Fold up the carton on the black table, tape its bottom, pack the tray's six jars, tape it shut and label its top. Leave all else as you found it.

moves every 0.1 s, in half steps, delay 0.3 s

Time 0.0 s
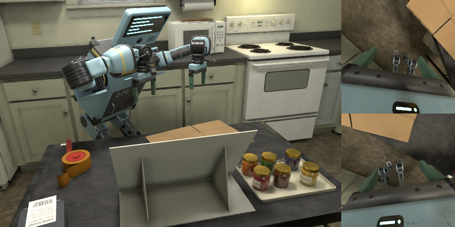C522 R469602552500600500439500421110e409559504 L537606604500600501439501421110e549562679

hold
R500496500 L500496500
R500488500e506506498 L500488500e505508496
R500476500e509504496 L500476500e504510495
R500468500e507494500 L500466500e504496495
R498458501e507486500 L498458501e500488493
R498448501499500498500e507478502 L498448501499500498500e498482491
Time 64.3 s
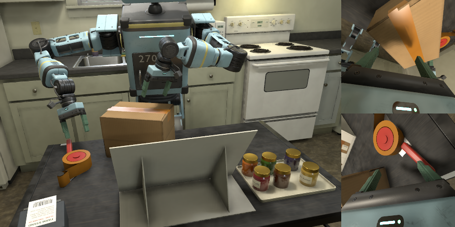C522 R399625505528587459412540526100e340546584 L483588518468593515425484436100e570555538

R525490517525524467500 L533494481548438487500
R523490515525524467500 L530494480547438486500
R523490515522524466500 L530494480548440484500
R523488515521524465500 L530494480550440483500
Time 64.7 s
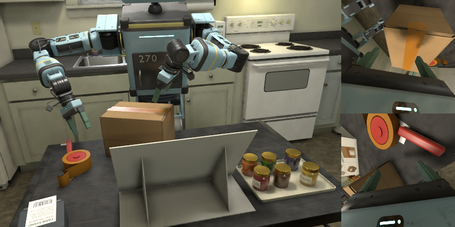C522 R404623509542586470430552550100e340546584 L490587514464588532463518409100e572555539

R522488513524524465500 L530496480551442482500
R522488513524524465500 L527498480551442482500
R522488513524522465500 L523504483551442482500
R522486513525520464500 L518510487553444481500
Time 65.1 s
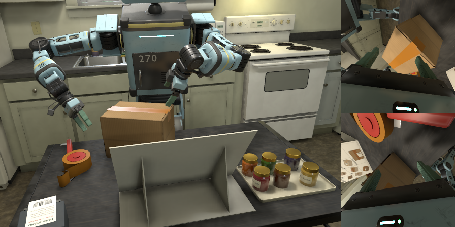C522 R409621512558578476456555571100e340545585 L497585509455578545510554416100e574555540

R523486515528518464500 L513518490554446482500
R522486513528516464500 L510524493557448483500
R522486513527516465500e500502497 L505530496558448484500
R521486515527516465500 L500534497555450484500
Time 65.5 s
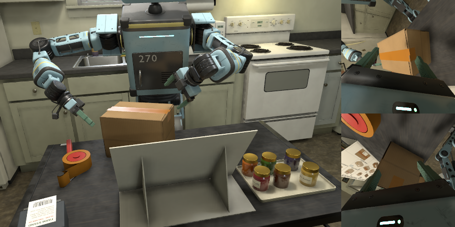C522 R413618515573565479483548586100e339546587 L502586506444565551548576456100e576557541

R516486508520512473500 L500528497540464488500
R509492506513508483500 L500516497527476493500
R508496504509506486500 L499514498521482495500
R509496506509504486500 L499514498521484495500
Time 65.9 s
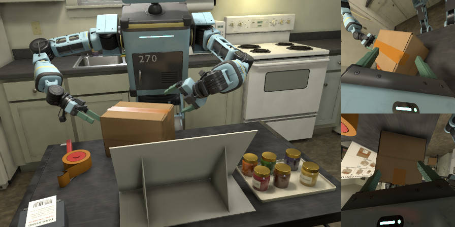C522 R418615518585548481505530595100e339547587 L503592505430550551564576513100e579563544

R509494506508504487500 L502514499518484494500
R508494504508504487500 L502514499518482494500
R509496506509504486500e503534520 L500514500524482495500
R508496504511506484500e504538522 L499514498528482497500
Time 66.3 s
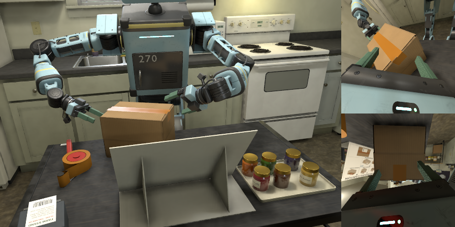C522 R420613520590539480512520597100e340548586 L503596504424544548563568537100e580566546

R508500504513508483500e505540524 L500516497528482497500
R508500504511508484500e505536521 L500520497529480496500
R510500503509506486500e506532515 L499520496536474495500
R512512503508506487500e509534508 L500532497551466495500
